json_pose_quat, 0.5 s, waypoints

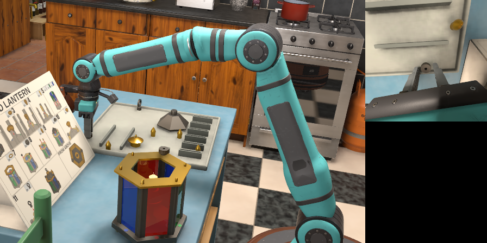R 763 -381 33, 0 0 -100, 19 98 0, 35. Camera 789 1118 731, -21 -89 -39, -98 19 8
{"arm": {"position": [0.763, -0.381, 0.033], "rotation": [0.000, 0.097, 0.995, 0.000], "gripper": 0.035}}

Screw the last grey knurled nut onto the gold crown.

{"arm": {"position": [0.763, -0.382, 0.052], "gripper": 0.000}}
